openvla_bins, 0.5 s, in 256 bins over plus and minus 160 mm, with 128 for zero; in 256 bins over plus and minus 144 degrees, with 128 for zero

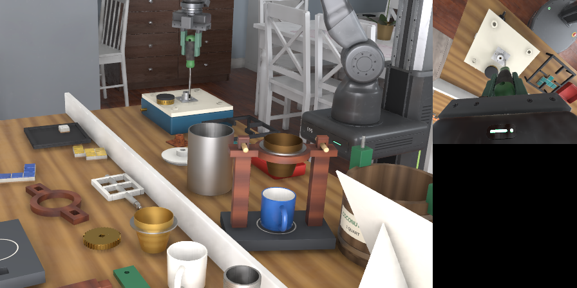R -80 -289 1908, -5 94 34, 93 16 -33, 33. Base. Camera 1403, 4 -94 -34

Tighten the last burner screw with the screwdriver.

129 128 128 126 181 147 1 128 128 128
